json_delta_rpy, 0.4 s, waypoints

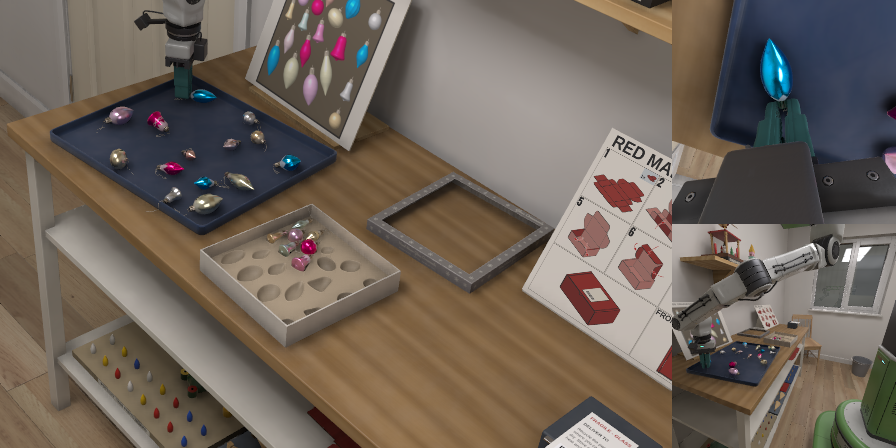R 799 278 27, 0 0 -100, -76 -65 0, 9. Base. Camera -292 -1285 1087, 57 57 -59, 75 -66 9

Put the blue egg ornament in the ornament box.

{"arm": {"position": {"x": 0.1, "y": -0.6, "z": 22.9}, "rotation": {"roll": 0.0, "pitch": 0.0, "yaw": -0.3}, "grip": 0.07}, "base": {"forward": 0.1, "left": 0.0, "turn_left": 0.0}}
